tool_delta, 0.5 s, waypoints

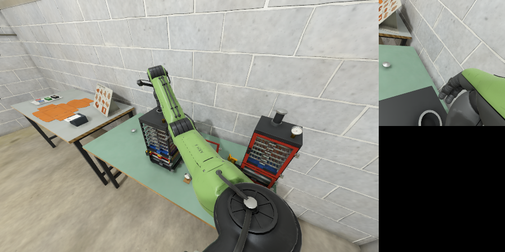R -176 338 681, -3 100 -1, -14 1 99, 69, tips 15 4 124, 24 88 126, 6 89 125, -10 40 66. Base. Head -51 36. Camera 1520, 0 59 81, 100 0 0

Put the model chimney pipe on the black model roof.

R507499497500500499494t500505500i500497499m500495500r500500499 B500500500
